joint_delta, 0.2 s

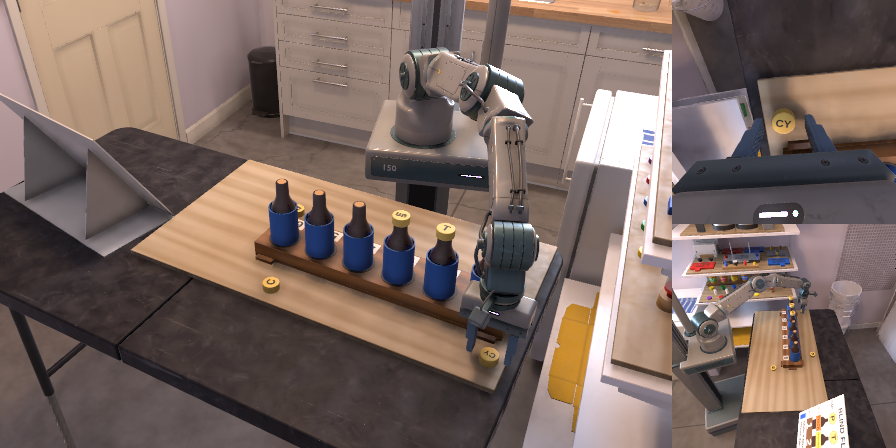R joints -26 69 -28 46 28 70 22, 736 190 38, 0 0 -100, -29 -96 0, 55. Torso joints 606. Base. Camera 1541 107 851, -79 -18 -58, -21 98 -1

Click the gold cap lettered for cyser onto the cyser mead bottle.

R501509503501501489500500 B500500500
